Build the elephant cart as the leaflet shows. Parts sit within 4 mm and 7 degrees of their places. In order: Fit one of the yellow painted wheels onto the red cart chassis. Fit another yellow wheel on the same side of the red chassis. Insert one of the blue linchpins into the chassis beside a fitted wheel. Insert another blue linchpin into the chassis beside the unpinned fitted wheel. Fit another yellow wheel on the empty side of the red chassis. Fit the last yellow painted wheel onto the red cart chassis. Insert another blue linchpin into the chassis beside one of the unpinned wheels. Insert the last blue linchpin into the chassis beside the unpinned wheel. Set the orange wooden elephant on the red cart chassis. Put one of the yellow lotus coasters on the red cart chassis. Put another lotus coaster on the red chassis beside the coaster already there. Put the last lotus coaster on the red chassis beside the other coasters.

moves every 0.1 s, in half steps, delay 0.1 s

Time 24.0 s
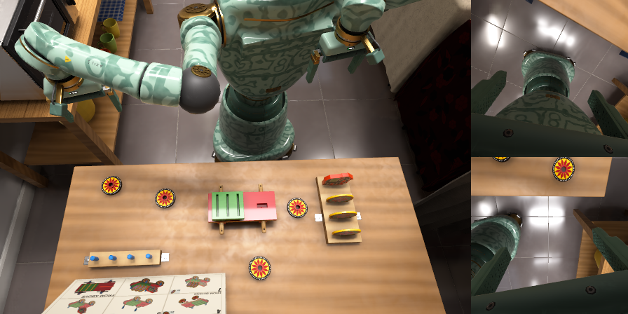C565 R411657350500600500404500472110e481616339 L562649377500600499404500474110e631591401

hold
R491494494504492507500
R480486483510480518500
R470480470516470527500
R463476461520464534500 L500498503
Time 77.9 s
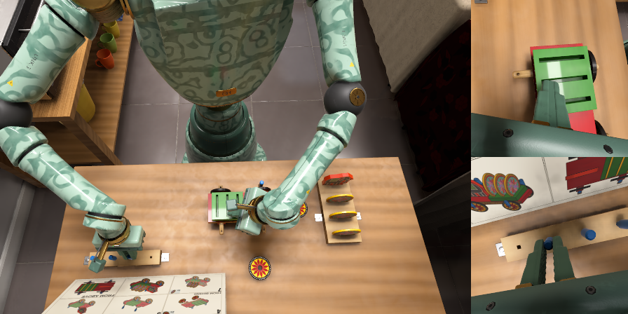C565 R429708269500595469400500499011e380625331 L496700297448584515528500596000e563636348

R518440515
R540444534500498500500
R560454551
R569468561e514496486
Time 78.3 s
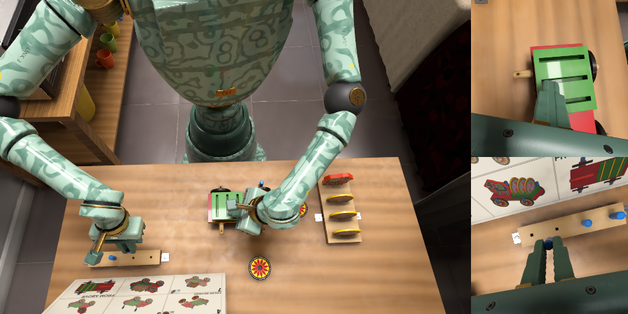C565 R435696275501595469400500498011e379621331 L496700297448584515528500596000e563636348

R575482566e524502479
R578490569
R578494569
R578496569
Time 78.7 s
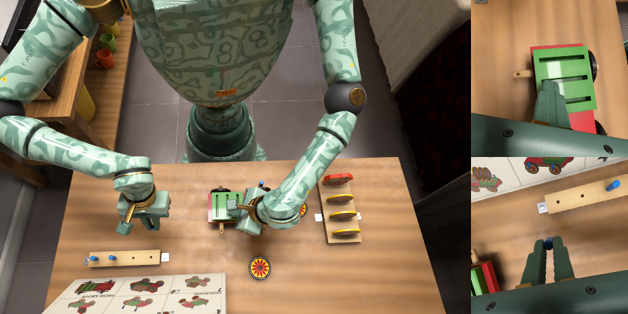C565 R452691289500595469400500498011e385623326 L496700297448584515528500596000e564636348

R577498568
R577496568503498500500
R577498568
R575500566
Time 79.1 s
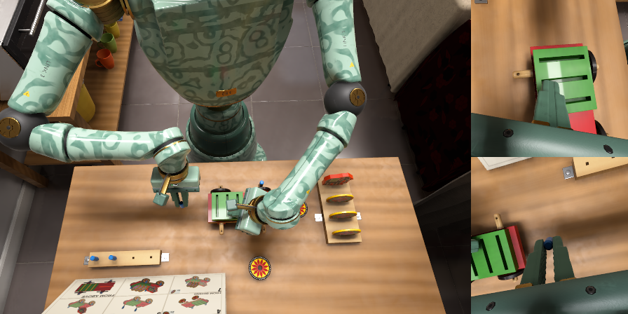C565 R469690305500595470400500498011e399629320 L496700297448584515528500596000e564636348

R575504566
R574514562
R567524552
R544532532501498499500
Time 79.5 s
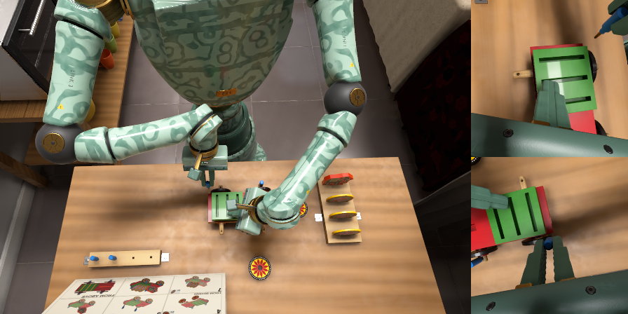C565 R486692319500595470400499498011e418635318 L496700297448584515528500596000e564636348

R520536511
R506530500
R501518496
R499508496500500500500
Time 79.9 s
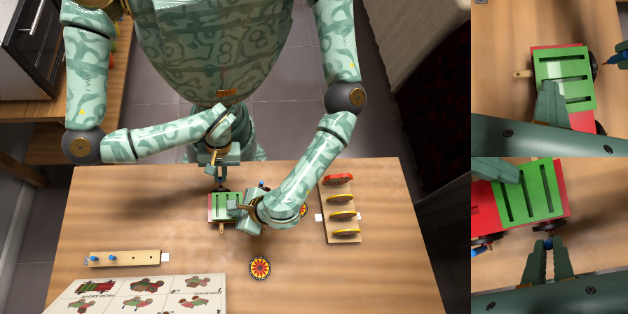C565 R490699321501596470400500497011e420639320 L496700297448584515528500596000e564636348

hold
hold
hold
hold
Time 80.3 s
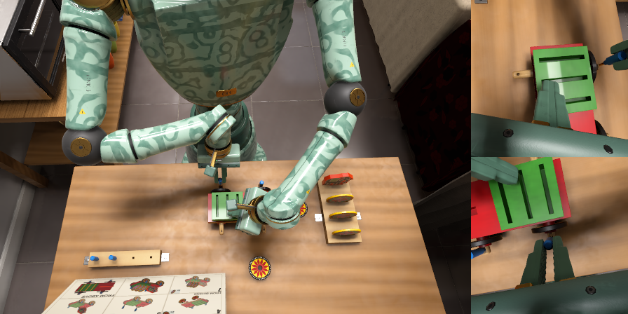C565 R490700321501595470400500497011e420639320 L496700297448584515528500596000e564636348

hold
hold
hold
hold
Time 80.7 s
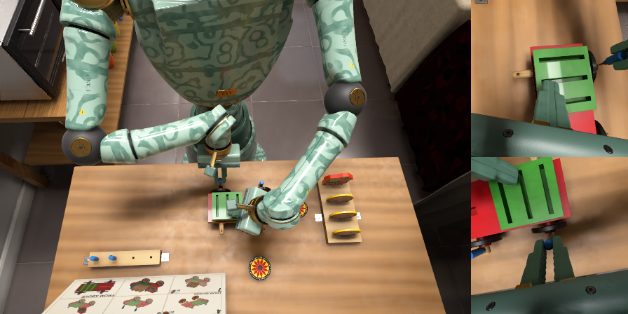C565 R490700321501595470400500497011e420639320 L496700297448584515528500596000e564636348

hold
hold
R500506497
R501510496
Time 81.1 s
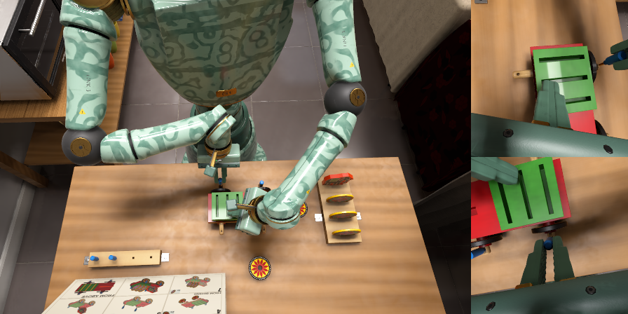C565 R490700321501595470400500497011e420639320 L496700297448584515528500596000e564636348

R501510496
R499510496
R500510497
R500512500
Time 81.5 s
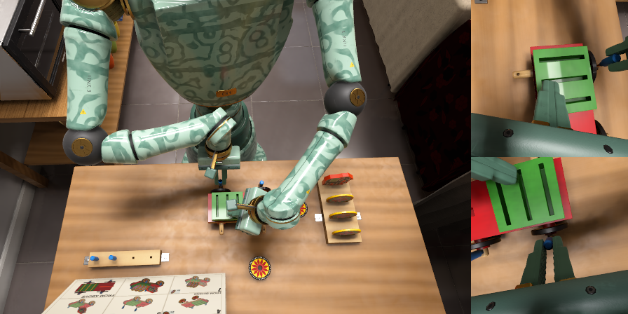C565 R490702320501595470400500497011e420640321 L496700297448584515528500596000e564636348

R500514500
R499518499
R499524499501500499500
R499524499
